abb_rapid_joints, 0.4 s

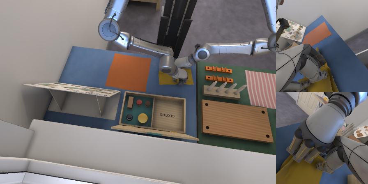R joints 48 30 -93 105 53 -35 -11, 405 49 17, 0 0 -100, -18 98 0, 13, tips 15 32 135, 25 61 136, 6 62 135, -11 58 132. L joints 43 43 -107 117 3 -32 42, 330 33 17, 0 -1 -100, -18 98 -1, 19, tips 15 -31 134, 25 -70 135, 6 -63 135, -11 -58 132. Torso joints 882. Base. Camera 941 -139 926, -41 -6 -91, -15 99 1
T_ROB_R: MoveAbsJ [48.4,30.3,-93.0,105.2,53.3,-35.2,-11.0], vmax, fine, tool0;
T_ROB_R: g_MoveTo 13.4;
T_ROB_R: Set_thumb [15.5,32.1,134.7];
T_ROB_R: Set_index [24.9,61.3,135.7];
T_ROB_R: Set_middle [6.5,62.1,134.9];
T_ROB_R: Set_ring [-11.4,57.7,131.7];
T_ROB_L: MoveAbsJ [42.7,43.2,-106.6,116.8,3.2,-32.4,42.3], vmax, fine, tool0;
T_ROB_L: g_MoveTo 19.2;
T_ROB_L: Set_thumb [15.4,-31.1,134.1];
T_ROB_L: Set_index [24.7,-70.4,135.1];
T_ROB_L: Set_middle [6.5,-62.8,135.4];
T_ROB_L: Set_ring [-11.2,-58.3,131.5];
Set_torso [881.8];
Set_base [0.0,0.0,0.0];

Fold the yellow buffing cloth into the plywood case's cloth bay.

T_ROB_R: MoveAbsJ [48.3,30.2,-93.2,104.6,53.6,-34.9,-11.3], vmax, fine, tool0;
T_ROB_R: g_MoveTo 0.0;
T_ROB_R: Set_thumb [16.9,42.2,133.9];
T_ROB_R: Set_index [25.0,51.6,134.5];
T_ROB_R: Set_middle [6.5,54.6,135.0];
T_ROB_R: Set_ring [-11.4,52.3,131.7];
T_ROB_L: MoveAbsJ [42.7,43.1,-106.7,116.5,3.4,-32.6,42.3], vmax, fine, tool0;
T_ROB_L: g_MoveTo 0.0;
T_ROB_L: Set_thumb [16.7,-38.6,134.3];
T_ROB_L: Set_index [24.6,-64.3,135.6];
T_ROB_L: Set_middle [6.5,-54.4,135.6];
T_ROB_L: Set_ring [-11.3,-51.6,131.6];
Set_base [-0.1,0.1,0.0];
